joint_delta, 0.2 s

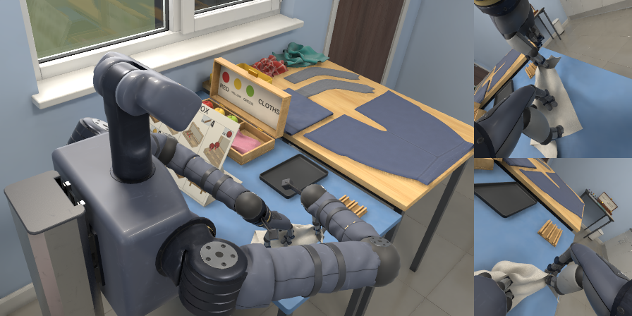R joints 81 24 -104 89 -137 57 -104, 609 -50 89, 0 0 -100, 99 14 0, 0, tips 14 35 125, 24 48 125, 6 49 126, -10 43 56, -22 42 51. L joints 54 25 -86 103 18 -74 76, 501 11 32, 3 0 -100, -99 17 -3, 39, tips 14 -20 124, 24 -74 126, 7 -74 126, -10 -40 66, -21 -39 60. Torso joints 699. Base. Camera -243 -606 1061, 53 60 -60, 78 -63 7

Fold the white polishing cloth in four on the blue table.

R499500500499499499500500t505537482i494483491m498483489r500500500l500500500 L493498492487489515505501t500500500i500500500m500500500r500500500l500500500 B500500500
